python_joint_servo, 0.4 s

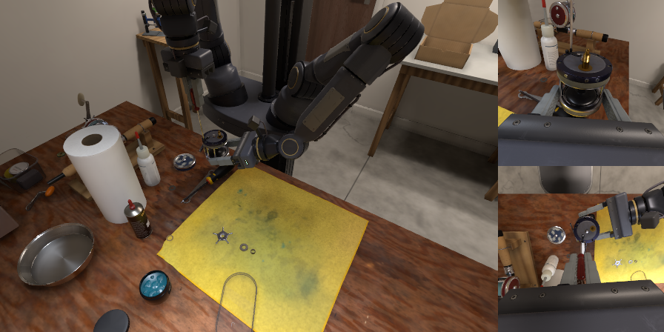R joints -55 40 -25 67 3 86 30, 440 68 247, -2 6 -100, -7 100 6, 11. L joints 42 34 27 125 65 41 27, 412 99 73, 30 -89 -34, -95 -32 0, 69. Torso joints 529. Base. Camera 863 514 594, -60 -41 -69, -56 83 0
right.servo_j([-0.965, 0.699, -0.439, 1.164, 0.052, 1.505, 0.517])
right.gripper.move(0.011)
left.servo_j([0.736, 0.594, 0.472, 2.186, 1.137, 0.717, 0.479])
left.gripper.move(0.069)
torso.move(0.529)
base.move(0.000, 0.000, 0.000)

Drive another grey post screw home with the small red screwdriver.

right.servo_j([-0.830, 0.671, -0.203, 1.165, -0.085, 1.506, -0.378])
right.gripper.move(0.000)
left.servo_j([0.737, 0.594, 0.472, 2.186, 1.138, 0.720, 0.478])
left.gripper.move(0.059)
